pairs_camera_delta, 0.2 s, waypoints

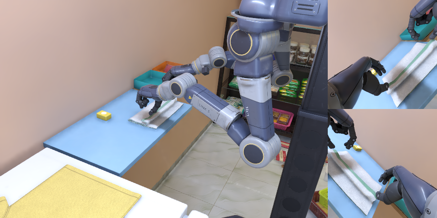R 31 -82 1360, -37 80 47, -91 -41 -3, 29, tips 15 25 124, 24 68 126, 6 69 125, -10 41 65, -22 39 59. L -62 -3 1197, -29 72 64, 65 63 -42, 28, tips 15 -25 124, 23 -68 125, 6 -68 125, -10 -40 66, -21 -39 59. Base. Camera 615, 5 -89 -46

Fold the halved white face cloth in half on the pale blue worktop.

R: position x=+1 y=-21 z=+13 rotation rx=+0.4 ry=-4.6 rz=-1.9 grip=+1 thumb thumb_x=+0 thumb_y=-1 thumb_z=+0 index index_x=+0 index_y=+0 index_z=+0 middle middle_x=+0 middle_y=+0 middle_z=+0 ring ring_x=+0 ring_y=-1 ring_z=+0 little little_x=+0 little_y=+0 little_z=+0 | L: position x=-2 y=-22 z=+10 rotation rx=-0.3 ry=+6.2 rz=+3.2 grip=-1 thumb thumb_x=+0 thumb_y=+0 thumb_z=-1 index index_x=+0 index_y=-1 index_z=+0 middle middle_x=+0 middle_y=+0 middle_z=+0 ring ring_x=+0 ring_y=+0 ring_z=+0 little little_x=+1 little_y=+0 little_z=+1 | base forward=+0 left=+0 turn_left=+0.0
